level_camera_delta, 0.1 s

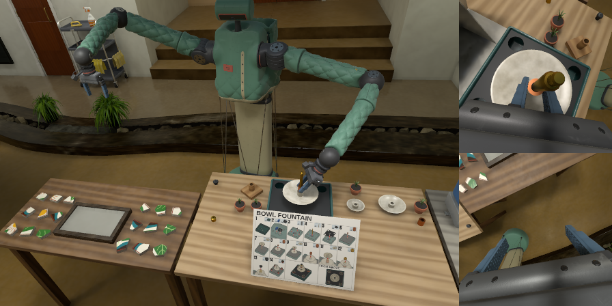R -772 721 1510, 0 100 0, -93 0 37, 110. L 246 1082 1077, -57 82 -3, -5 0 100, 27. Base. Camera 1263, -6 62 79, 100 9 0

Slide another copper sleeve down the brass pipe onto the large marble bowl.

R500500500500500500500 L500505500500500500490 B500500500
